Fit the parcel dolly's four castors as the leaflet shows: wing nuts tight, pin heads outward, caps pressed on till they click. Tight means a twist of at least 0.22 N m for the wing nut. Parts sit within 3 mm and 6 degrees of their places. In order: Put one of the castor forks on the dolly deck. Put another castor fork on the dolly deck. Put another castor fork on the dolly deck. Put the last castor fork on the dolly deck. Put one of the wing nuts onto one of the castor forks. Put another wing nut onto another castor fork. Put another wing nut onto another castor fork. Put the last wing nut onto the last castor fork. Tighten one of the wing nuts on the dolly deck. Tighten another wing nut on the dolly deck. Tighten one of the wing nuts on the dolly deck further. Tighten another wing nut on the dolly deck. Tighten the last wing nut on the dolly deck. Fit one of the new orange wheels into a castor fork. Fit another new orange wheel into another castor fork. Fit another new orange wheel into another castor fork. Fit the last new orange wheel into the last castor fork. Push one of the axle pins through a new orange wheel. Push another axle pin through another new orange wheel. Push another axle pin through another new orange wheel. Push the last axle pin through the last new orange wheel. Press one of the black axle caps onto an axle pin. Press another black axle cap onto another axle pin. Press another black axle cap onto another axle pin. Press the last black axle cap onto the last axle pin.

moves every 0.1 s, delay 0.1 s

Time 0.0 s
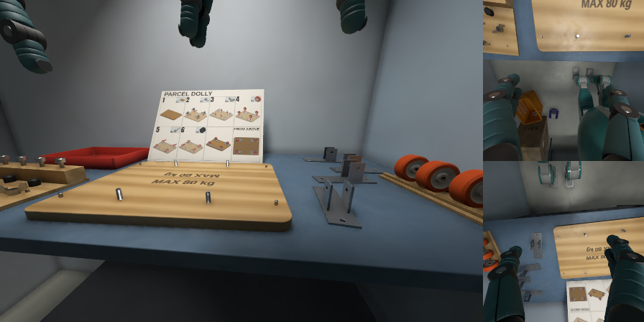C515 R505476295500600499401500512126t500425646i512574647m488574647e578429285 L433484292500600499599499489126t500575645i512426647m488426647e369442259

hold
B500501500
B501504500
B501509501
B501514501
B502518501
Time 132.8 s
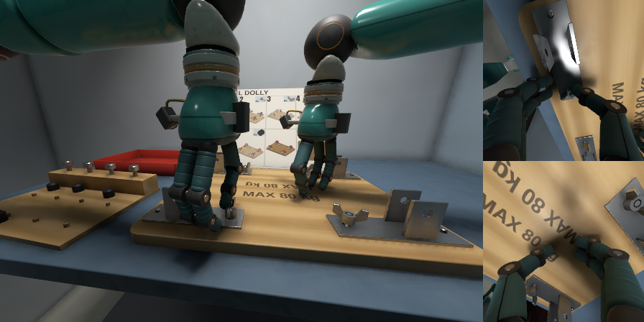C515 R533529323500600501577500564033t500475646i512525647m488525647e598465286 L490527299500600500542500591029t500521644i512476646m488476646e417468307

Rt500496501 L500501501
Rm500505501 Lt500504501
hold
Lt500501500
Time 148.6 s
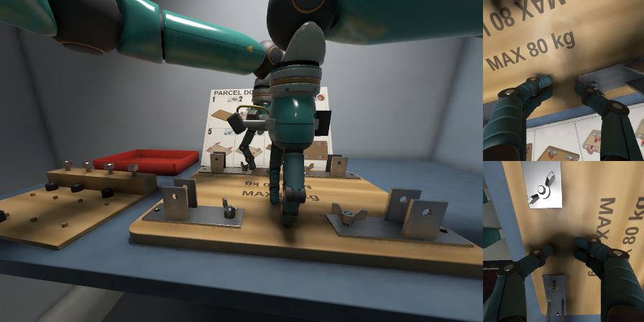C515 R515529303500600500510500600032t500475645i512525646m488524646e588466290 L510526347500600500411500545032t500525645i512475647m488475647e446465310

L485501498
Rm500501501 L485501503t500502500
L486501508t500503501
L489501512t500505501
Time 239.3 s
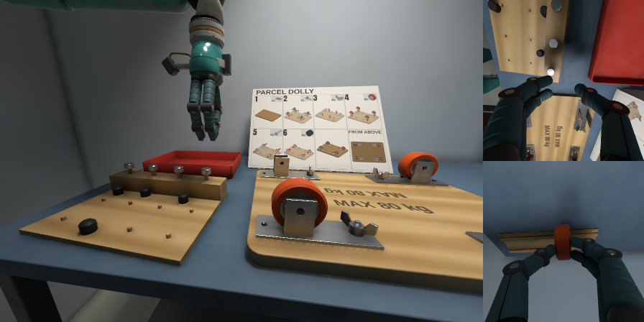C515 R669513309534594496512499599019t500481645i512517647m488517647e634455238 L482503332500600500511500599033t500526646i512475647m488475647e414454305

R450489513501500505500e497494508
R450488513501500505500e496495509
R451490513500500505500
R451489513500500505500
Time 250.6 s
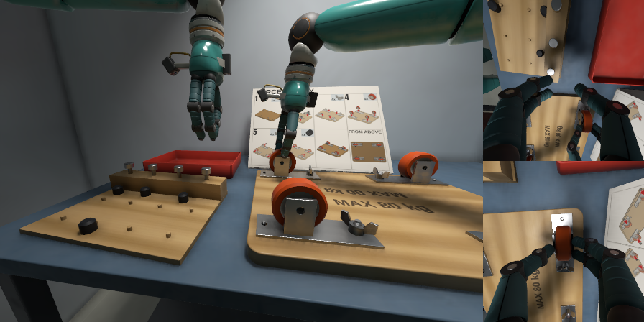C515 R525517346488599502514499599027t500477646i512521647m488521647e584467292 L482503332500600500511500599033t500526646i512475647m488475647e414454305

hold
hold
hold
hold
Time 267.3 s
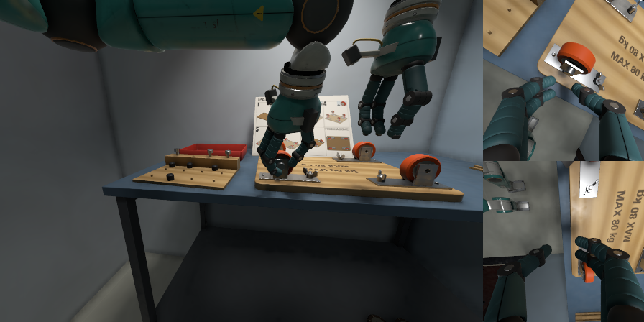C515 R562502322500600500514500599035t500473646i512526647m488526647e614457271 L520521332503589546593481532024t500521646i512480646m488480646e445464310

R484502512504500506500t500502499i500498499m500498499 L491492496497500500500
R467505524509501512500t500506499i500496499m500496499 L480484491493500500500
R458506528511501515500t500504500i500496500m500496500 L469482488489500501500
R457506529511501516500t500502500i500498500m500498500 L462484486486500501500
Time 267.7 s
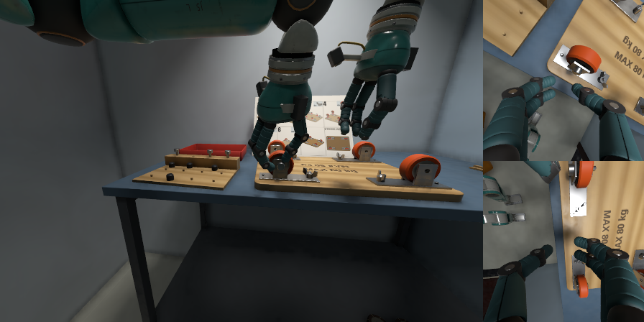C515 R552504329488599508515494599030t500476645i512523646m488523646e613459273 L514516329503592540593483533024t500521646i512480646m488480646e440462310

R457507530512501517500t500506498i500495499m500495499 L459484485485500501500
R457507531512501517500t500502500i500499500m500499500 L458484485485500502500
R458507530512500516500t500505499i500496499m500496499e488519510 L459485485485500502500e463490491
R457507530512500517500t500499500i500499500m500500501e487520510 L459485485485500501500
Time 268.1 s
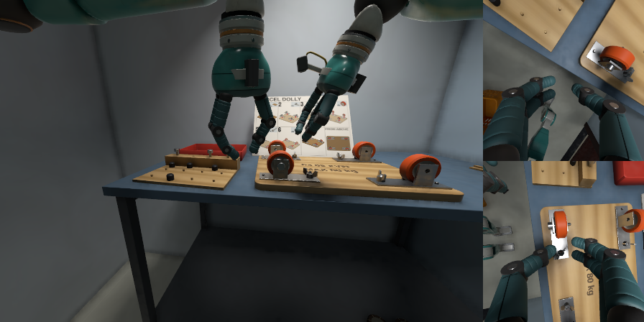C515 R532506343464590525520481596023t500480645i512520646m488520646e608467278 L496509321501598519593492536024t500521646i512480646m488480646e424459308

R457508530512501517500t500498501i500500501 L462486486487500501500
R457508530511501517500i500501501 L468489489489500501500
R457507530511501517500 L482493494493500501500
R457508531512501517500 L494498498
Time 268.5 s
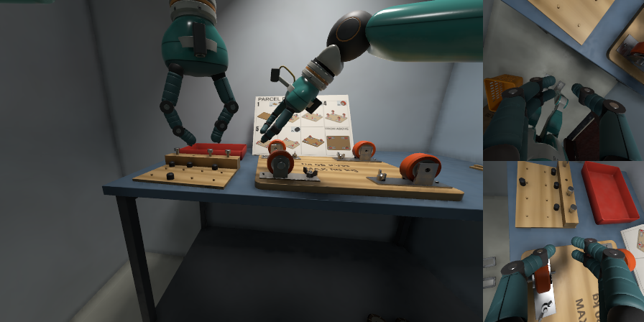C515 R513509356444573539527472592024t500479645i512520647m488520647e600477283 L481503315501600502593499536024t500521646i512480646m488480646e409456303

R457508531512501516500 L500500500
R458508529511501516500e469526507
R463507525510500514500e471522506
R472506520508500511500
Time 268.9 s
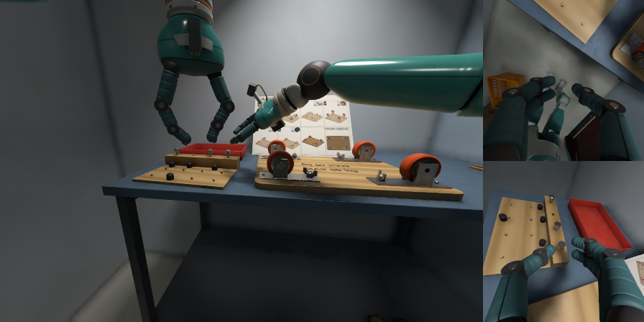C515 R494512369429551549535465587024t500478646i512520647m488520647e588489287 L480503315500600500593500536024t500521646i512480647m488480646e408456303

R485504511504501506500
R496500503502501502500
hold
hold
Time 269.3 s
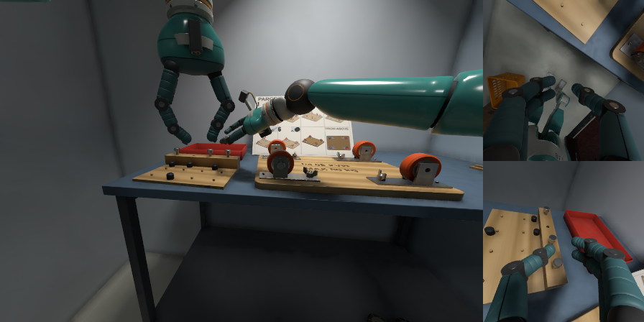C515 R488512373426542552539463584024t500478646i512520647m488520647e581494288 L480503315500600500593500536024t500521646i512480647m488480646e408456303

hold
R500512501
R500523501500501500500
R500524501
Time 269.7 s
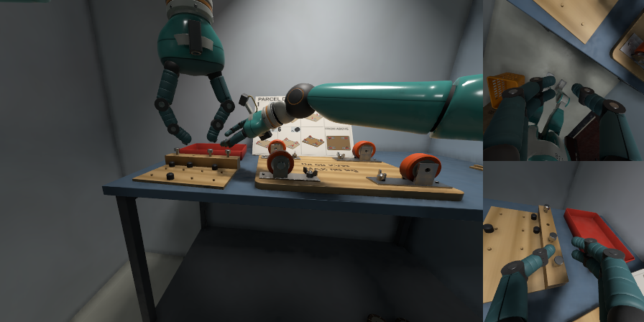C515 R488516374426542553539463584024t500478646i512520647m488520647e581495287 L480503315500600500593500536024t500521646i512480646m488480646e408456303

R500517501500501500500
R501510500
hold
hold
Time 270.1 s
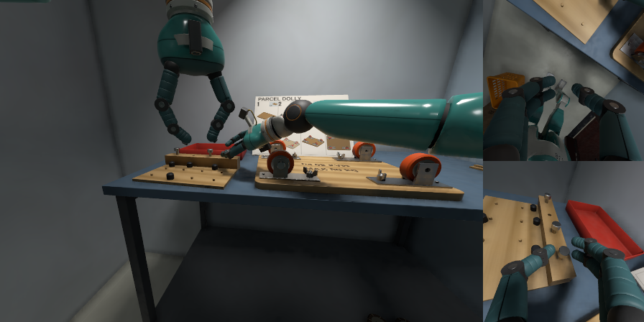C515 R488522374427542554540463584024t500478646i512520647m488520647e580499286 L480503315500600500593500536024t500521646i512480647m488480646e408456303

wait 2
Rt500506500i500495500m500494500
R499499500
Rt500506500i500494500m500494500
Rt500506500i500494500m500494500
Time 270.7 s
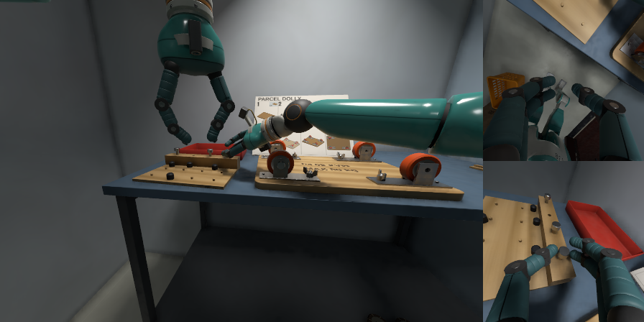C515 R488522374427542554540463584015t500483646i512516647m488516647e580499286 L480503315500600500593500536024t500521646i512480646m488480646e408456303

Rt500501500i500494500m500499500
Ri500494499m500499499
Ri500494500
Ri500495500
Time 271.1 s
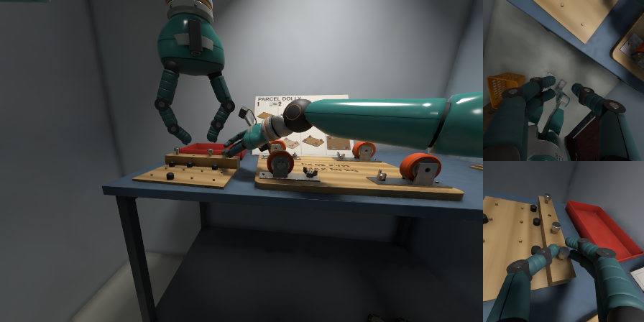C515 R488522374427542554540463584011t500484646i512510647m488515647e580499286 L480503315500600500593500536024t500521646i512480646m488480646e408456303

Ri500495500
Rt500509497i500496498m500493498
Rt500517493i500491495m500487495
Rt500522489i500488492m500482492
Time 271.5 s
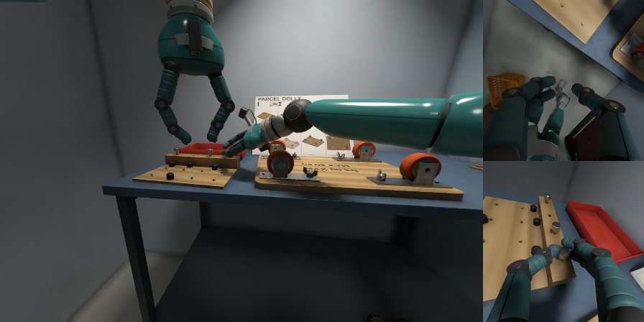C515 R488522374427542554540463584006t500486645i512504646m488515647e580499286 L480503315500600500593500536024t500521646i512480646m488480646e408456303

Rt500519490i500490494m500481492
Rm500479491
Rt500517492i500495498
hold
hold
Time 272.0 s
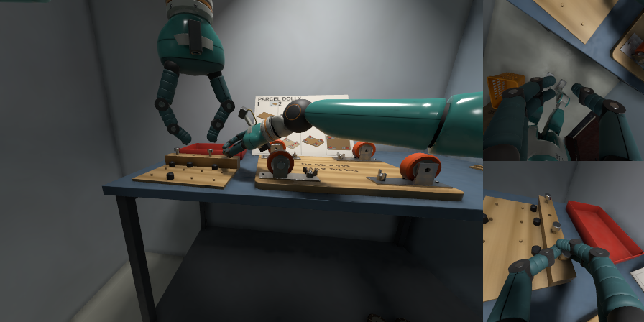C515 R488522374427542554540463584000t500489644i512497641m488516647e580499286 L480503315500600500593500536024t500521646i512480646m488480646e408456303

hold
hold
hold
R500488500
R500476500
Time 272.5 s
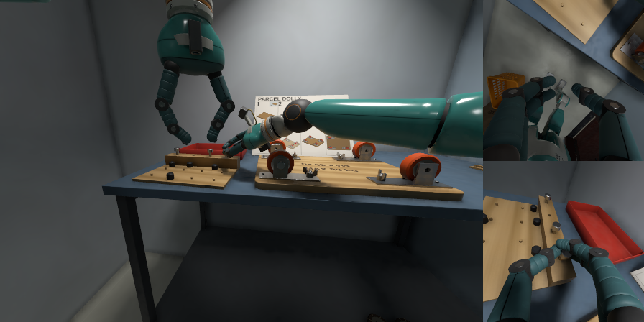C515 R488522374427542553540463584000t500489644i512497642m488516647e580499286 L480503315500600500593500536024t500521646i512480646m488480646e408456303

R500471500
R503474498501499498500e507482504
R515478490505497491500
R529486481510495483500
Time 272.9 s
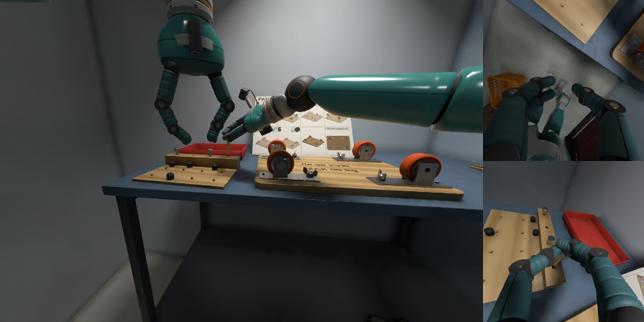C515 R489510373427543553538460584000t500489644i512497642m488516647e582493288 L480503315500600500593500536024t500521646i512480646m488480646e408456303

R538492474512492479500t500516492m500478490
R541495472513491477500
R542498471513490475500
R543499471512489475500
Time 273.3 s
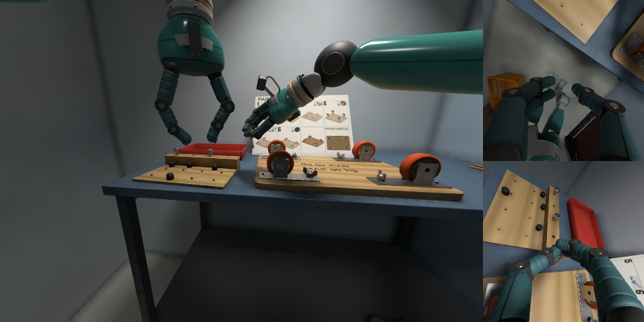C515 R506507362437555555512436576000t500489644i512497642m488516647e597485283 L480503315500600500593500536024t500521646i512480646m488480646e408456303

R543500471510488476500e534474478
R543501471510487475500e531473477
R543501471509486475500e529475475
R543503471507486476500e526478474
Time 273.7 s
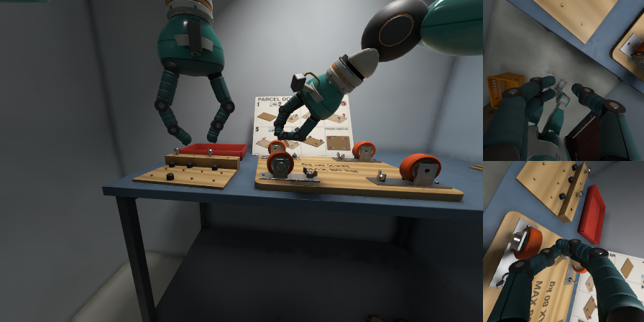C515 R526507349450567555472427563000t500489644i512497642m488516647e613474274 L480504315500600500593500536024t500521646i512480646m488480646e408456303

R543503472507485476500e524478472
R543503472506485476500
R543503473505484476500
R542505473504483476500
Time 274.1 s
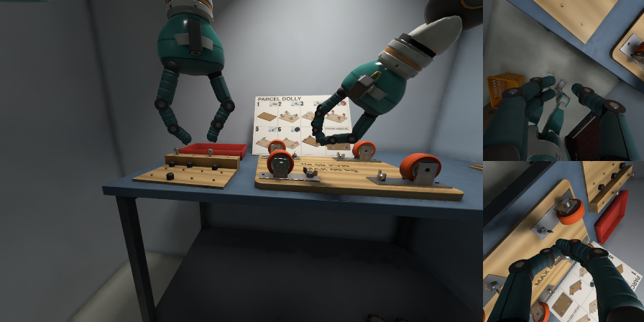C515 R545508337464577553435438545000t500489644i512497642m488516647e624465261 L480503315500600500593500536024t500521646i512480646m488480646e408456303

R543506473503483476500
R543507473503483476500
R543508473502482477500
R543509474500482477500
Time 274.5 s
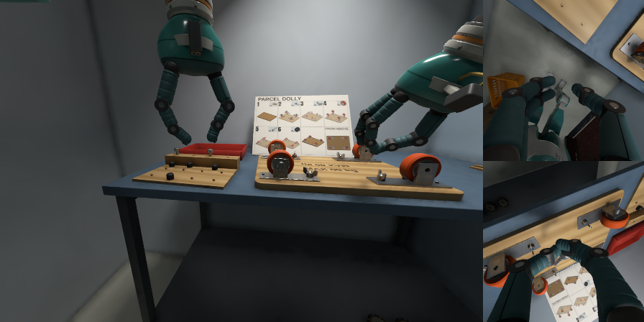C515 R564511325480584550409465521000t500489644i512497642m488516647e631458247 L480503315500600500593500536024t500521646i512480646m488480646e408456303

R543511475499482477500
R543513476498481477500
R541517479497481479500t500516493m500477490
R538520484496482480500
